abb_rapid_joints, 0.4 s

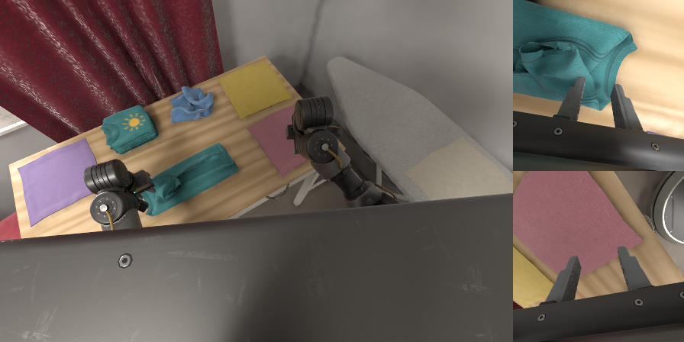R joints 15 11 -36 111 33 -110 96, 474 -169 988, 21 0 -98, -98 4 -21, 50. L joints -6 -4 18 114 -5 -100 -169, 377 338 904, 13 2 -99, -42 91 -4, 35. Torso joints 945. Base. Camera 109 -6 1617, 40 -4 -91, -9 -100 0
T_ROB_R: MoveAbsJ [15.4,11.1,-35.8,110.8,33.1,-110.2,96.4], vmax, fine, tool0;
T_ROB_R: g_MoveTo 50.2;
T_ROB_L: MoveAbsJ [-5.9,-4.5,18.4,113.9,-5.0,-99.7,-169.2], vmax, fine, tool0;
T_ROB_L: g_MoveTo 35.3;
Set_torso [944.6];
Set_base [0.0,0.0,0.0];

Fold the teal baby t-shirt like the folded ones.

T_ROB_R: MoveAbsJ [15.8,10.5,-36.1,110.1,32.8,-110.0,96.2], vmax, fine, tool0;
T_ROB_L: MoveAbsJ [-7.0,-5.7,22.3,115.4,-4.1,-99.5,-171.9], vmax, fine, tool0;
Set_base [0.0,0.0,-1.7];
